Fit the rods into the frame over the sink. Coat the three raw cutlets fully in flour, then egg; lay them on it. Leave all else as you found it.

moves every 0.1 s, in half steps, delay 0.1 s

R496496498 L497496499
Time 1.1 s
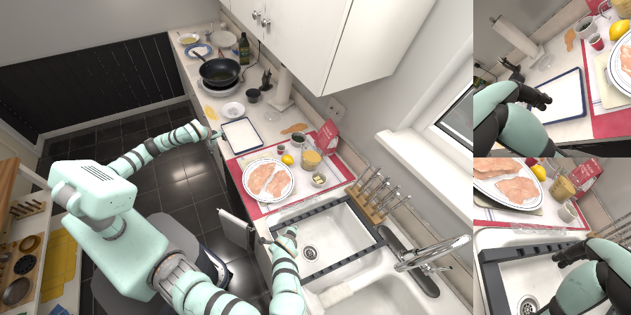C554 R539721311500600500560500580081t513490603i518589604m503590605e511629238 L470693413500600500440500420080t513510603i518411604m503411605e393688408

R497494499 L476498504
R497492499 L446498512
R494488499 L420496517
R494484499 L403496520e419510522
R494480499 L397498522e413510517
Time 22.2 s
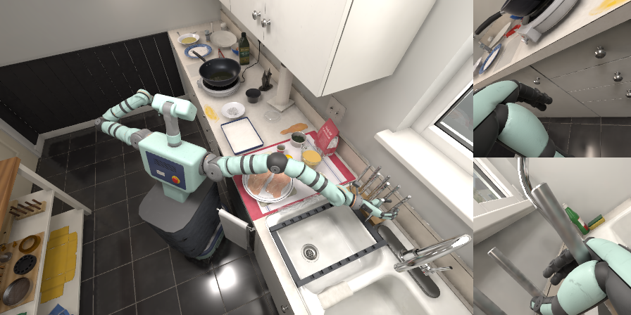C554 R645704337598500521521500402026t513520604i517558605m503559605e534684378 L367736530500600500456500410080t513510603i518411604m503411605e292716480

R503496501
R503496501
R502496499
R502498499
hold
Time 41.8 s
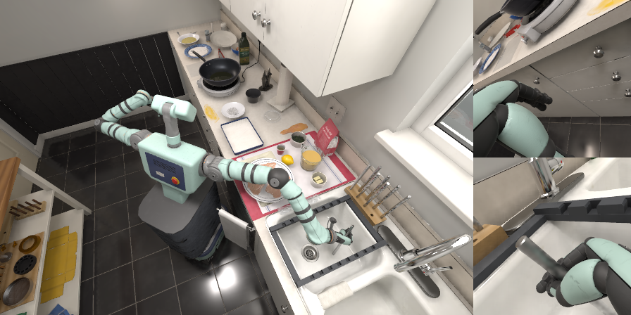C554 R618753328562545564564518425000t510545600i517535602m502543603e534694365 L366736528500600500456500410080t513510603i518411604m503411605e291716478

R503496519 B490498500
R503496519 B489498500
R503496519 B488498500
R505496523 B488498500
R505496526 B487497500
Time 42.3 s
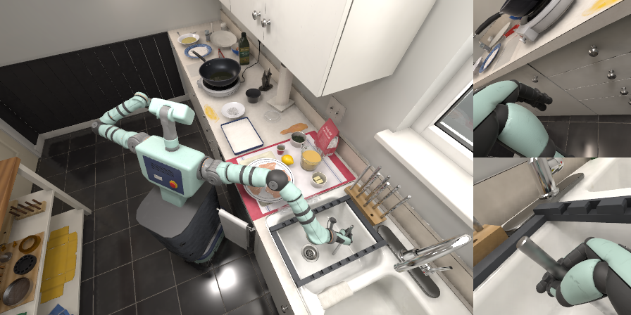C554 R617753329562545564564518425000t510545600i517535602m502543603e532691361 L365736523500600500456500410080t513510603i518411604m503411605e289716473

R506496527500498500500 B486497501
R506498527 B485497501
R506498527 B484498500
R506496527 B484498500
R504494528 B484497500
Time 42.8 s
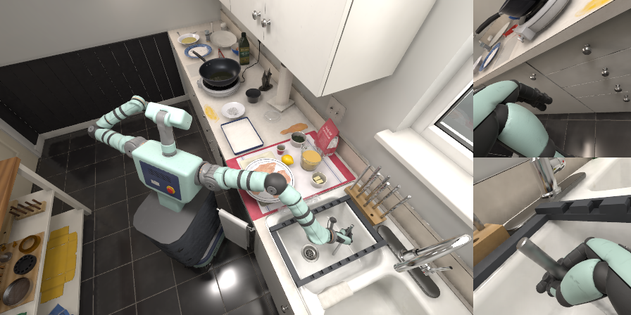C554 R618753329562545564564518426000t510545600i517535602m502543603e529689355 L362736515500600500456500410080t513510603i518411604m503411605e287716465

R505496530 B484497500
R507498529 B484497500
R507496529 B484497500
R506496527 B485497500
R503496527 B485497500
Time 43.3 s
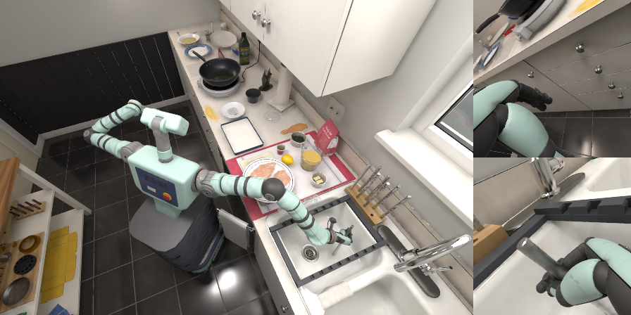C554 R618753329562545564564518426000t510545600i517535602m502543603e526686348 L360736506500600500457500410080t513510603i518411604m503411605e285716456

R504496528 B486497500
R505496526 B487498500
R505496523 B487498501
R504496521 B488498501
R502496518 B489498500
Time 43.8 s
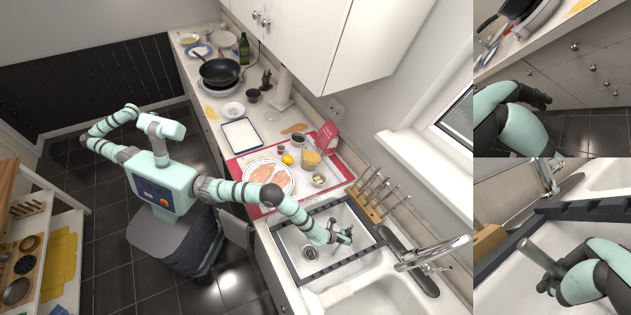C554 R617753329562545565565518426000t510545600i517535602m502543603e524685341 L357737499500600500457500410080t513510603i518411604m503411605e283716448

R502496518 B490498500
R503496515 B492499500
R503496512 B493499500
R500496512 B494499500
R500496507 B496499500
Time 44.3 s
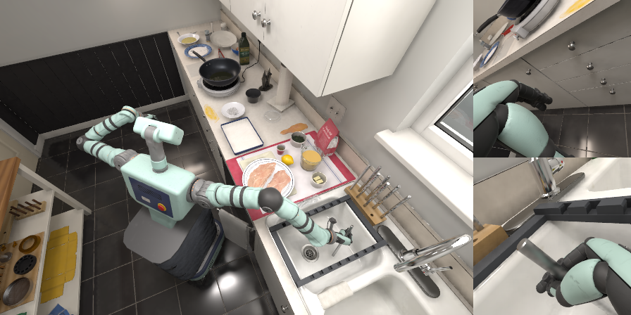C554 R617753329562545565565518426000t510545600i517535602m502543603e522684337 L356736493500600500457500410080t513510603i518411604m503411605e281716443

R499496503 B497499500
hold
hold
hold
R497496499498498501500
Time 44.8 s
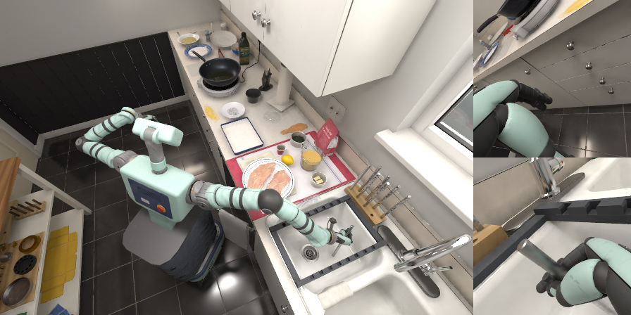C554 R617753328562545565565518426000t510545600i517535602m502543603e522684335 L356736492500600500457500410080t513510603i518411604m503411605e281716442

R493500497491492501500
R487504494482484502500
R484506494479480504500
R485506495479480504500
R485506495478480503500
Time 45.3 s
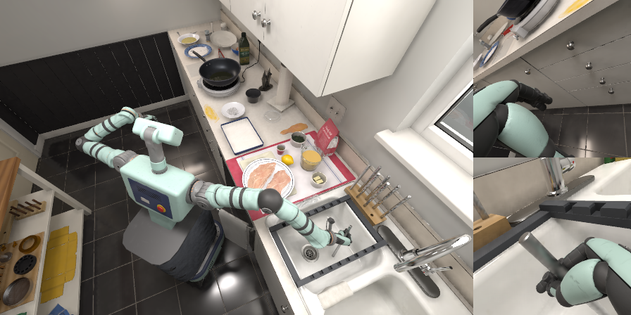C554 R615755328554553565572511431000t510545600i517535602m502543603e522684335 L356736492500600500457500410080t513510603i518411604m503411605e281716442

R485506495476480504500
R483506497477480505500
R483506497479480504500
R485506495478478503500
R486508497478478503500
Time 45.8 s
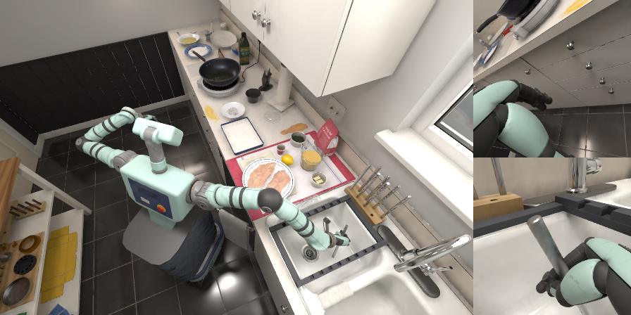C554 R611758327539569561584501445000t510545600i517535602m502543603e522683336 L356736492500600500457500410080t513510603i518411604m503411605e281716442

R488510496479480504500
R488512496477480505500
R489514498476480504500
R491514497478480503500
R492514496479480504500
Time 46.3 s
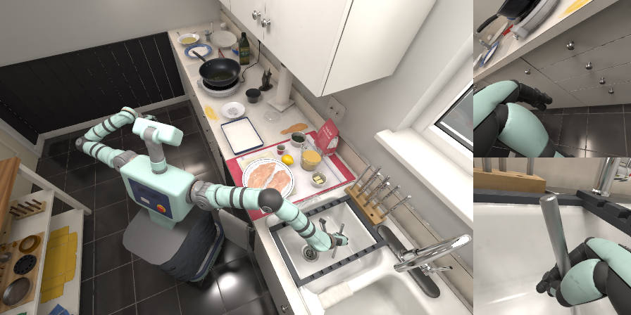C554 R607762326525583550593494464000t510545600i517535602m502543603e522684336 L356736492500600500457500410080t513510603i518411604m503411605e281716442

R493514497479480504500
R492516498476480504500t506517490i498488493m502493497
R491516497476480504500t505511495i499492496m502496499
R491514497479480504500t504504499i499497499m502498500
R491514497479480504500
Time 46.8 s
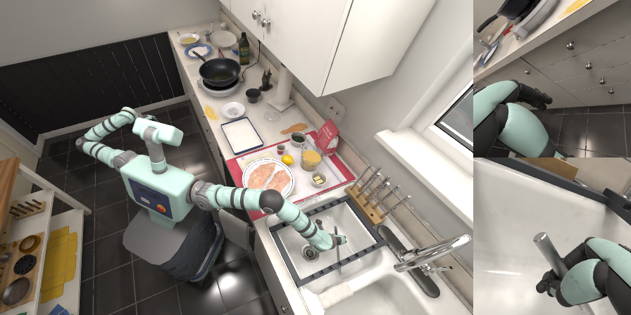C554 R605768325513593534598492484000t511544600i517535603m502543604e523687336 L356736492500600500457500410080t513510603i518411604m503411605e281716442

R490518499478480503500i499495498
R490520499478480503500
R490520499482482505500t504504499
R491520501485486503500
R491520504487488502500
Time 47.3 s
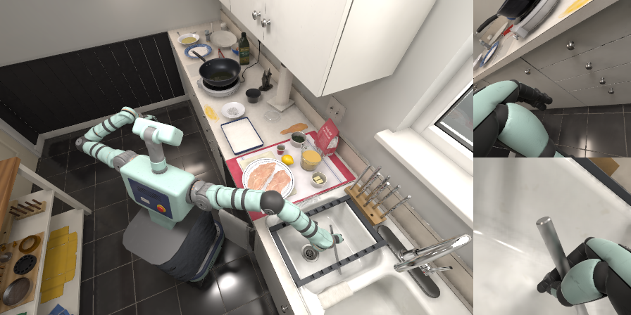C554 R603774324504599516600495505000t509545600i516537603m502546605e524689336 L356736492500600500457500410080t513510603i518411604m503411605e281716442

R489520502489490502500
R489520502489490502500m502494498
R491522504489490502500
R492520503489490502500
R492516503491492501500
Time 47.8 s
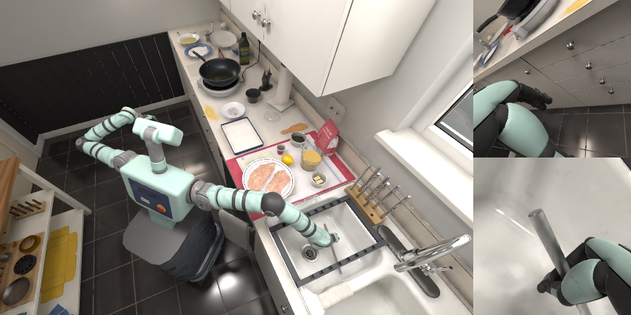C554 R600781325501600505599498515000t509545600i516537603m502546605e525691335 L356736492500600500457500410080t513510603i518411604m503411605e281716442

R493508500494496502500
R496502501
R497498499500498500500
hold
hold
